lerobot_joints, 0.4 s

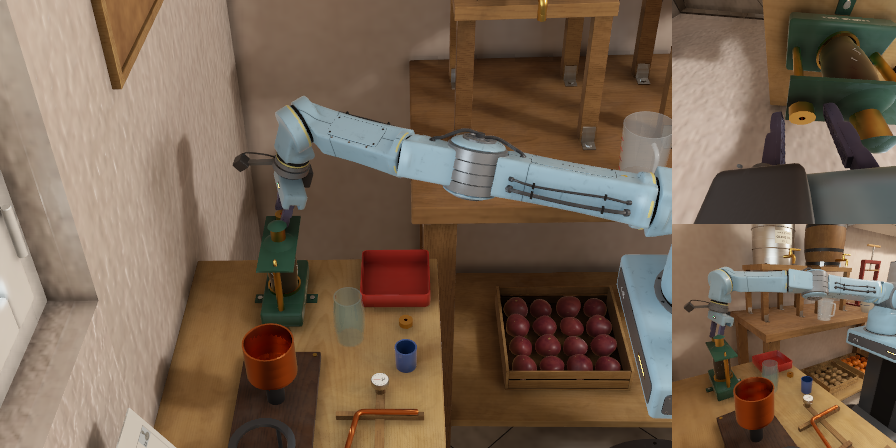R joints 4 81 -69 26 50 89 107, 817 -188 170, 29 0 -96, -28 96 -8, 40. Torso joints 583. Camera 544 1181 1224, 10 -78 -62, -100 -7 -6
{"j1.pos": 4.4, "j2.pos": 81.2, "j3.pos": -69.1, "j4.pos": 25.6, "j5.pos": 49.6, "j6.pos": 88.8, "j7.pos": 107.5, "grip.pos": 55, "t1.pos": 582.8}

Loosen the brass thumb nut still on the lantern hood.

{"j1.pos": 3.3, "j2.pos": 81.3, "j3.pos": -71.1, "j4.pos": 26.8, "j5.pos": 48.9, "j6.pos": 90.0, "j7.pos": 121.1, "grip.pos": 55, "t1.pos": 582.3}
